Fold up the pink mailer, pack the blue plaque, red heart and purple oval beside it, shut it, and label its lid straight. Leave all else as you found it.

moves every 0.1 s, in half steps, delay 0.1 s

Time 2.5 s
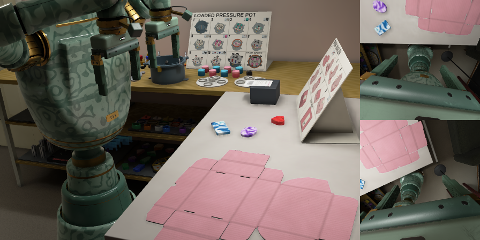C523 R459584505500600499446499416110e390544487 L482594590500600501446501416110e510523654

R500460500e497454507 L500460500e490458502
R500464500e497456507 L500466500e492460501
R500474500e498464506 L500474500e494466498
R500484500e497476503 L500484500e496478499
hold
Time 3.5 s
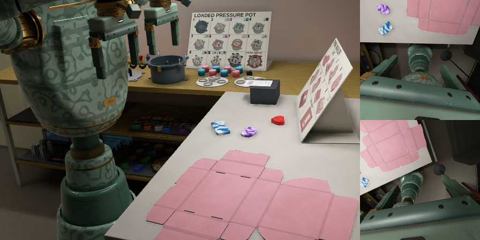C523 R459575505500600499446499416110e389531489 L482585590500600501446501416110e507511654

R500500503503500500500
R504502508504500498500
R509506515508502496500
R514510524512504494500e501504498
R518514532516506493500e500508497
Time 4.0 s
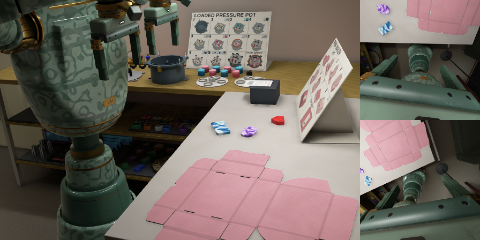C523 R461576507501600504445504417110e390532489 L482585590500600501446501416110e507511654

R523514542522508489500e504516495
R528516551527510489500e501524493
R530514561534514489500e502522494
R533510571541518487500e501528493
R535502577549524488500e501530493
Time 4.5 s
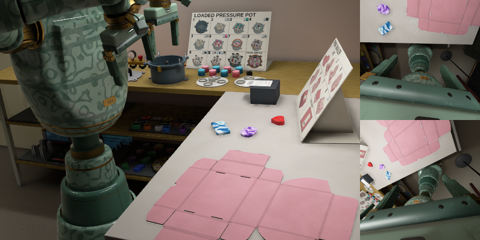C523 R468580521512595528438529427110e391536488 L482585590500600501446501416110e507511654

R538492583554528490500e499536492
R541480582562534494500e502538491
R545470581568540499500e498538493
R546458573576544505500e499540494
R549444560584550511500e497544495
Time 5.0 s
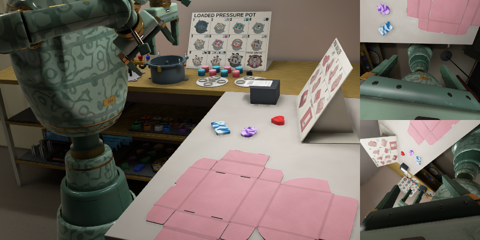C523 R478577541530571564425559469110e392545486 L482585590500600500446501416110e507510654

R554436539590554516500e494550495
R559434517595556523500e493550497
R560440492600558532500e491550498
R559450468605558539500e490550500
R557466449608556544500
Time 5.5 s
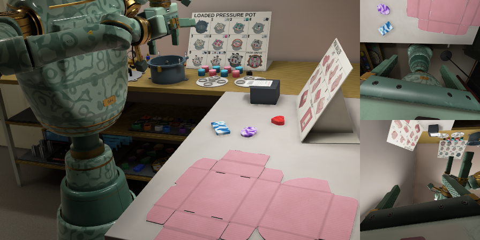C523 R495560549564512576423522561110e391557485 L482585590500600500446501416110e507510654

R555486436610554551500
R548510431611550554500
R540538429611548557500
R528568430606548560500
R514596432597548561500e494544508
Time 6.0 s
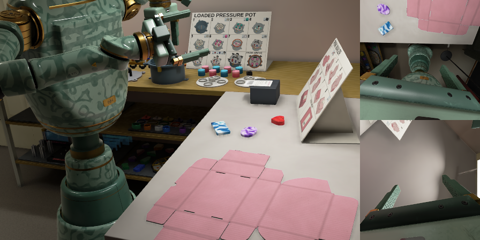C523 R508563531593494535474422556110e389569486 L482585590500600500446501416110e507511654

R498618436589550562500
R481634444579550562500
R465638451567550560500
R452636461557550559500
R439628471550548556500e495520506
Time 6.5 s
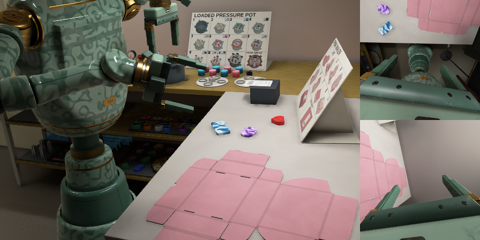C523 R506593516595532502533406489110e386579487 L482585590500600500446501416110e507511654

R430618482544546554500e492524506
R424604489536542550500e492520506
R421590495529538547500e493516505
R424578498522534543500e495512503
R430564497515530538500e497510503
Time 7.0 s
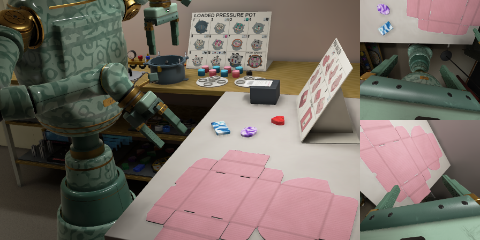C523 R485626511562578489555447436110e384584489 L482585590500600501446501416110e507511654

R436552497512526533500e495508503
R441542496507522529500e497508503
R450530495504518524500e497506503
R461522497503512518500e499504502
R474516497501510514500e500502500
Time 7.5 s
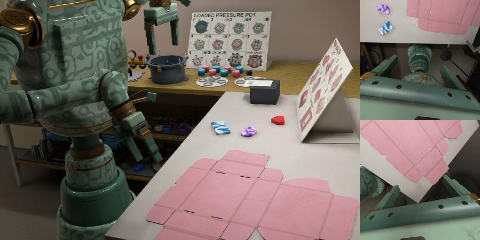C523 R469638510536592485551467421110e382586490 L482585590500600500446501416110e507511654

R484510497501506508500e502502501
R493502499
hold
hold
R499500502499500502470 L501502498500500500470
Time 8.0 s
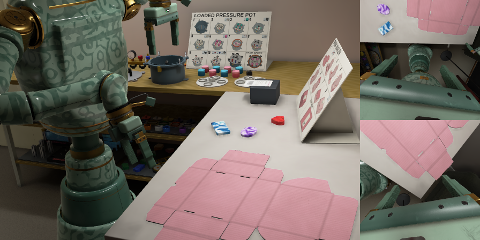C523 R466640510531594485550471419110e382587490 L482585590500600500446501416110e507511654

R498506506499498502500 L509516489500500497500
R496512512499494502500 L520536478498498493500
R490520518497490503500 L533558462493498489500
R488526524496486505500 L540572450490498487500
R489528527496484505500 L545578444490496484500
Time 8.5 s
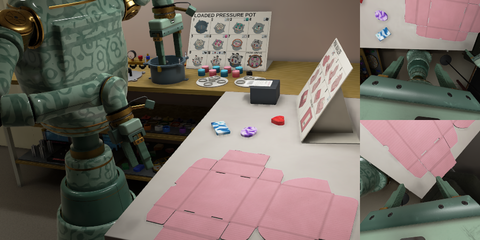C523 R465643513530594485555470422080e382588490 L488595583506600498447501415080e509514649

R489526527497486503500 L545580444488496483500
R489528527497486503500 L544580446488498483500
R489528527498486506500 L546578447490498484500
R489528527498484506500 L547578445490496484500
R489528527496486505500 L547580445488496483500
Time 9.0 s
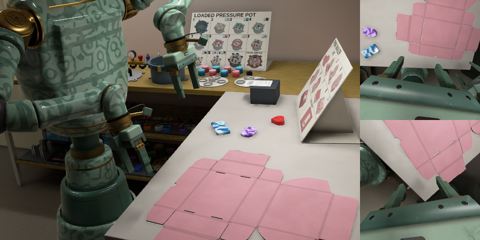C523 R462651520527595486567471432080e383592492 L500617568521597490449502414080e511528635

R489528527497486503500 L544580446488496483500
R489528527497486503500 L544578446488496483500
R488528524496486505500 L547578445488498483500
R488528524496484505500 L547578445490498484500
R489526527496484505500 L546578447490496484500e485588467
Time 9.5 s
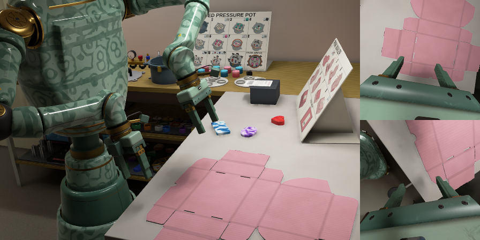C523 R459659527526596487577472443080e384596495 L513639553536592482452502412080e510546622

R489526527498486506500 L546578447488496483500e481600472
R489528527498486506500 L547578448488496483500e471600472
R488526524497486503500 L545574451490498484500e463600473
R490520518497490503500 L533558462493498487500e464580481
R494514513499494502500 L522538476493498489500e470550486
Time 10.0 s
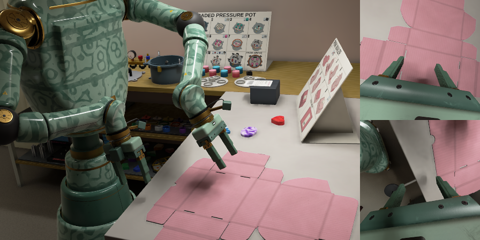C523 R456667534523596488585474454080e385601498 L525660539549584476454501411080e503572613

R497506507500496500500 L510516488
L504504495
hold
hold
R502492510500502500500 L502512501
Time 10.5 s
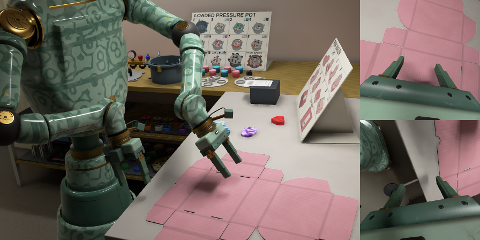C523 R455668535523597488586474457080e385602498 L527663536552582474455500411080e498579611

R503488518497502497500 L502526501
R501508514493502489500 L502542501500502500500e482542500
R498534506490500481500 L503552503e473552501
R501542498488500477500 L500542503
R508536496488500477500 L499524502
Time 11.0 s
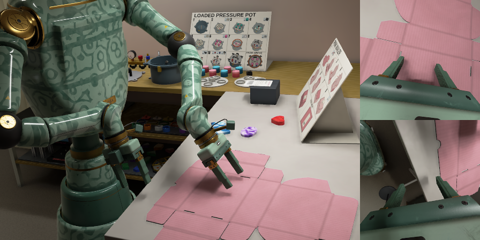C523 R456671538532593482583463457080e384605500 L527673537551582474454500411080e494587611

R513528493488500477500 L502516501
R518522491488500477500 L500514500
R513514493490498481500 L500512500
R509506495494498488500 L500514500
R507502495
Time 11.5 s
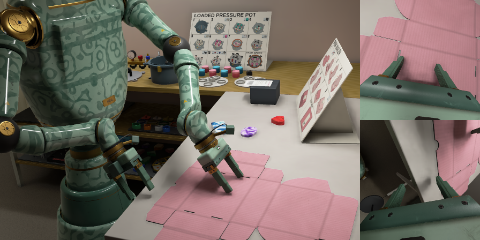C523 R459677536549583474574445462080e380610504 L527676537552581474454501411080e490590610

hold
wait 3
R503500497
R504500495
hold
hold
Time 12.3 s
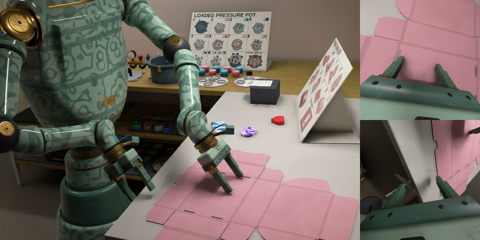C523 R460678535550582473573443462080e380610504 L527676537552581474454501411080e491590610

hold
L485510506504500508500
L466508513507500516500
R500500500498500499500 L438508522511502524500
L418508528514502530500
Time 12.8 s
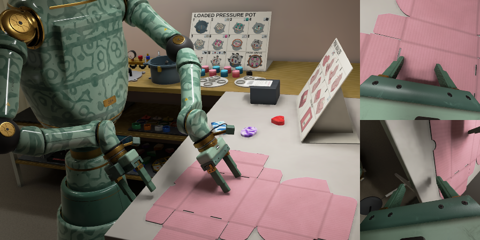C523 R460678535550582473573443462080e380610504 L524676538547585476454501411080e492589611

L414510530515500533500e515490510
L420508528516500531500
L434508524513500526500
L452508518508500519500
L470514512504500511500
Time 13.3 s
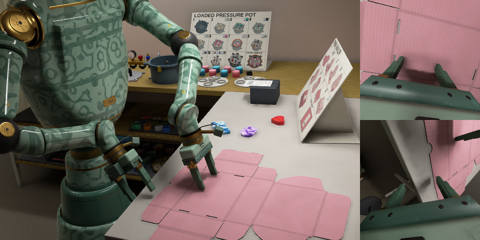C523 R460678535551582473573442463080e380610505 L508676544527595486454501411080e497587613

L485522506
hold
hold
hold
R514500496
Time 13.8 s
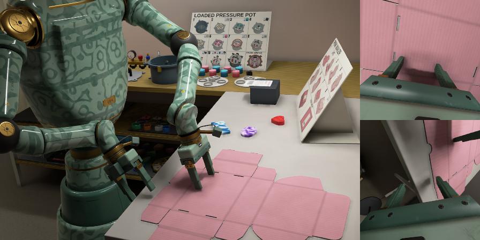C523 R460678535551582473573442463080e380610505 L506677545525596488453501412080e497587614

R529500490
R545500483
R555498477502498501500
R570498471500498497500
R589494464e550494502
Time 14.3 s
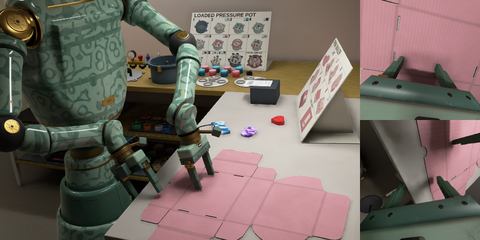C523 R465678534546585476577448463085e384609504 L505677545526596487454501411080e496587613

R598482459
R505504497498502499500 L510506498502500501500 B500500500
R501502498496504492495 L511506496
hold
hold
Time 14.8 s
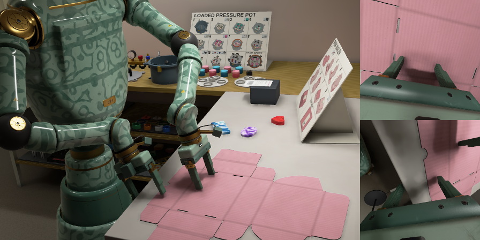C523 R465679534539590480582456464087e388607503 L506677544526596487454501411079e496587613

hold
R504502498498502490493 L503510500502496507500
R497502500497502485500 L502516501504494514500
R488500506495504481500 L493516505
R482498506495504481500 L484516507
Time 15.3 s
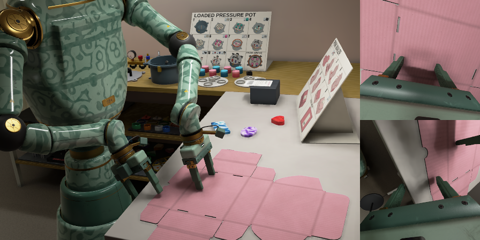C523 R464678534546585477577448464080e385608504 L506677544521597490455500411080e495588613

R481498508497502485500 L469516513
R485496506496502489500 L454516519
R490498502 L445516520
R496500502 L442516520
L445516520
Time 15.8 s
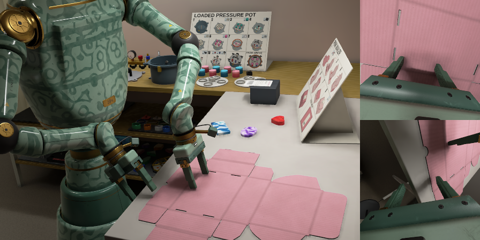C523 R461678535554580473571440464080e379610505 L501677547523597489456501410080e497587614

L444516521
L441516522e499504502
L441516522
L448516520
L459516516
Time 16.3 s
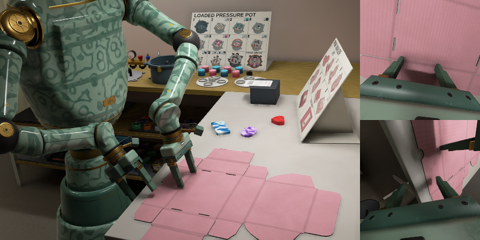C523 R461678535554580473571440464080e379610505 L491677550524597489456501410080e498586615

L469516513
L474516510
hold
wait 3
R497498500
R496498502
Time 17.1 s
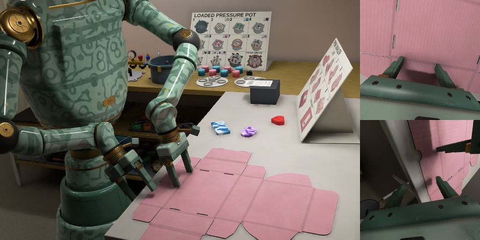C523 R461678535554580473571440464080e379610505 L489677551523597489456501410080e498586615

hold
hold
hold
R497476500 L482496509
R500452497502498501500 L491478511
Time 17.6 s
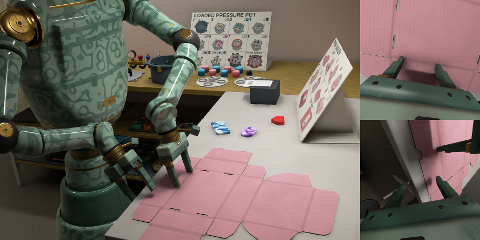C523 R460678535554580473571440464080e378610505 L489677551523597489456501410080e498586615

R513434484 L533466516500498503500
R528432466500498503460 L565470527499498502460
R547456443500500503460 L583482534500498500460
R559488421502500504460 L585492535500498500460e534482543
R562502414503498503460 L586494534498500499460
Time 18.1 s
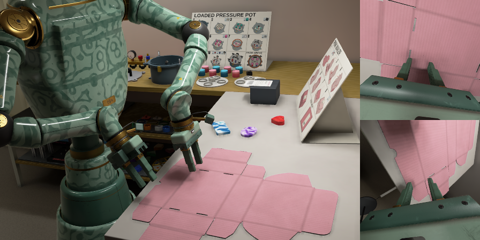C523 R468664526553581475573442464029e380603499 L502671558521597490457500410040e506581622

R563502412502498501500e537470483 L588496535
R565502414e541472487 L586496537501498498500
R564504415500498503500e543478494 L586494534
R562504414502498504500 L586494534498498499500
R561502413 L586496537
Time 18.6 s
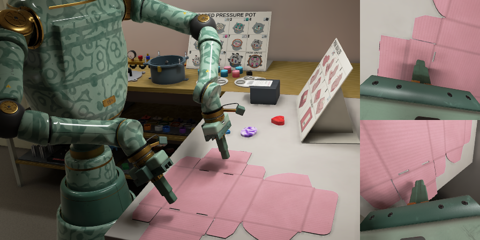C523 R486665501551583477575444465000e390596496 L526669567522597490458500409000e513578634

R561504416502500501500 L586498537
R561510418500498503500 L583502534500500497500
R551532431500498503500 L567526529500498497500
R537554448500498503500 L548548521
R519548474 L524544512
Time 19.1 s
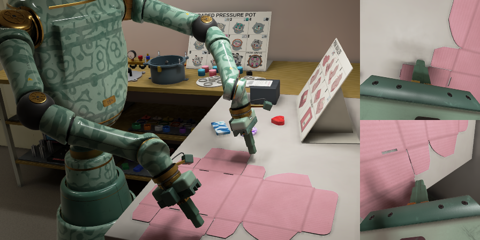C523 R502670480549585479577447465000e407593500 L547673576523597489459500409000e515581641

R503530493 L506528502
R496518502 L498514499
R497512503 L497512497
hold
hold
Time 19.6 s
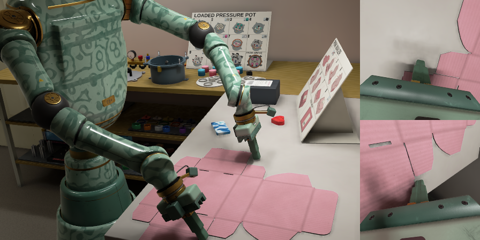C523 R503676478549585478577447465000e414596506 L549677577523597489459500409000e512586639

hold
hold
R493504515 L486512504
R486506530 L476512511e507492513
R477506541502502501500 L470512522500502500500
R471506549502504501500 L468512533500504503500
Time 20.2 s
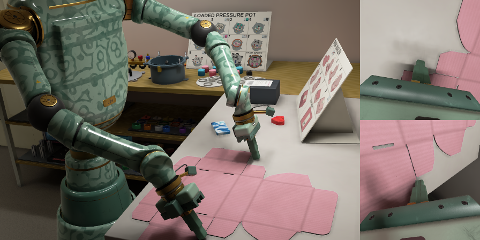C523 R502676480549584477577446465000e411596504 L548677577525596489459500409000e514584640

R467508550503504503500 L473512540502506504500
R467510550503502503500 L479512542
R468510549503502503500 L482512542503504503500
R468510552503504503500 L483512543505506504500
R467508553503504505500 L482512545
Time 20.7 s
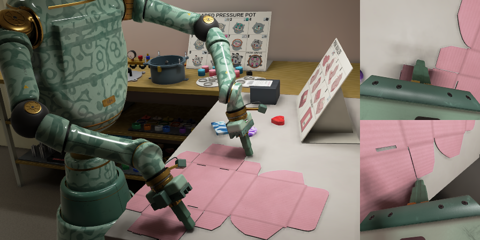C523 R494676491549583475574445462000e402599501 L544677585524596486454498411000e517582649

R467508553503502505500 L482512547506504502500
R468510552503502503500 L485512544504506501500
R469510547503504503500e483506499 L484512541
R474510541 L485512537505502504500
R482510532505500504500 L488512531505502504500
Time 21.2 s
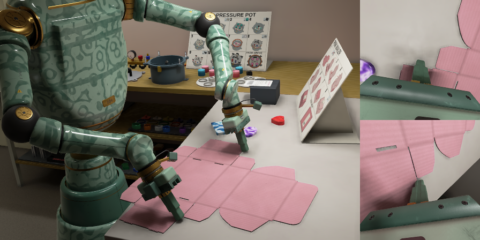C523 R487676501548583472572445459000e396601501 L541677593523596485451498413000e518581657

R487510523505500504500 L490512522
L490512518506500502500
hold
hold
R495492506 L497494507
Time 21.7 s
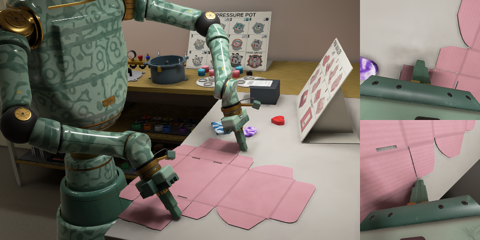C523 R486676503547583472572445458000e395602501 L540677594523596485450499414000e519580659

R495472506505498504500 L496478499
R487452526505500507500 L488454480
R473450553507500511540 L472448464502500501540
R461468577507500513540 L459466452500502500540e502480463
R454488591509502515540 L449488443500502500540
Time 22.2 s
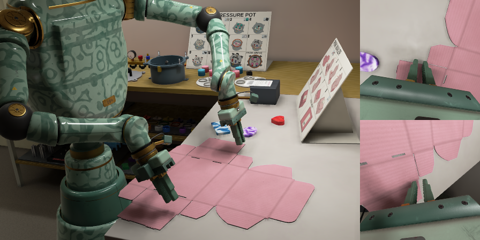C523 R482666511543587476576451456031e394598498 L536669589522597487450499413028e520576658

R451500599509502515540 L444498439500500500540
R451502602507500513500 L445500437500500500500
R451500602507500513500 L445500437
R449500601507502513500 L444498439
R449500601508502512500e521524525 L444498439
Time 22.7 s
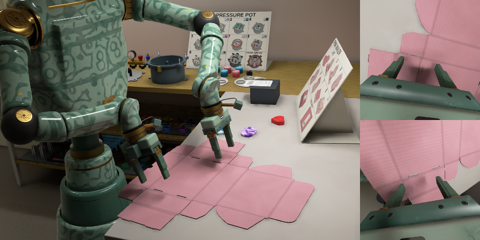C523 R469666538531593482580464452080e395603502 L522668572522597487449500414080e517577643

R452500597508500512500 L445500440
R462500575507500511500 L458500453500502500500
R475500549504500508500 L473498470e485498467
R487500526 L487498487
hold
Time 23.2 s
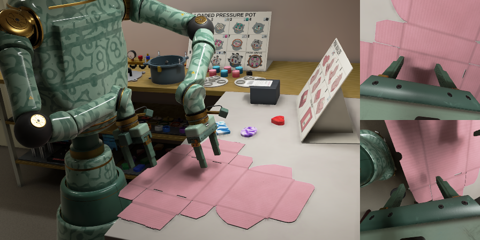C523 R459665557523596487583474451080e399609508 L511668560522597487448500414080e511579629

L500500500
hold
R502502501 L499504502
R501508508498502496500 L501524506
R499518514495502491500 L500544510500502500500
R500534510488502483500 L499540507
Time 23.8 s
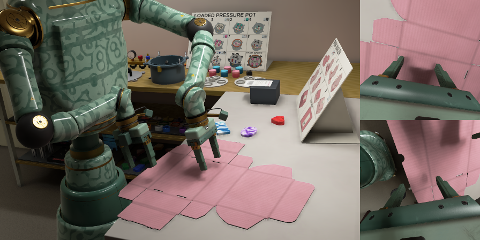C523 R459667559524596486582472450080e400610509 L511672561522597487448500414080e510580629

R502546501485500475500 L500524503
R509544492481500472500 L499516502
R517534488481500472500 L500514500
R518522491488500477500 L500514500
R512508492491498485500 L500516500
